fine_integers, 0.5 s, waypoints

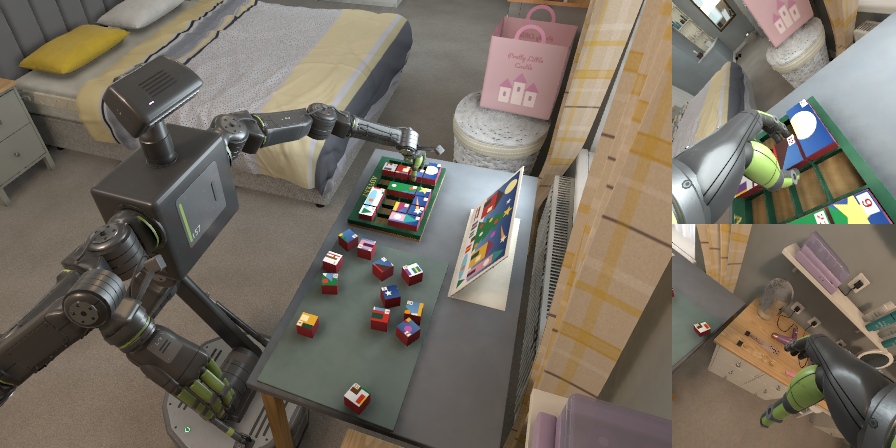R 352 -409 1177, 0 -1 -100, 100 0 0, 96, tips 15 -12 123, 21 106 124, 4 106 125, -13 107 122, -28 104 102. L 444 726 812, 1 0 -100, 0 -100 0, 49, tips 15 -14 124, 24 -79 126, 6 -78 126, -10 -42 58, -22 -40 52. Base. Camera 739 -706 1909, -29 67 -68, 93 36 -4
35172,-40869,117696,22164,22164,-27,9600,1497,-1205,12306,2111,10565,12424,396,10633,12532,-1254,10668,12163,-2814,10436,10223,44425,72612,81192,-31371,-40,-192,4933,1479,-1403,12442,2441,-7872,12587,590,-7799,12551,-989,-4189,5824,-2172,-4034,5249,0,0,0

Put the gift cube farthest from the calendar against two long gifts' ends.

35167,-40929,117676,22223,22226,5,9600,1492,-1200,12307,2113,10562,12425,393,10631,12533,-1256,10666,12164,-2815,10434,10224,44684,70692,85180,-31384,-52,-127,5465,1468,-1192,12443,2342,-8169,12589,590,-8167,12551,-991,-3951,6432,-2155,-3885,5854,-3,21,3
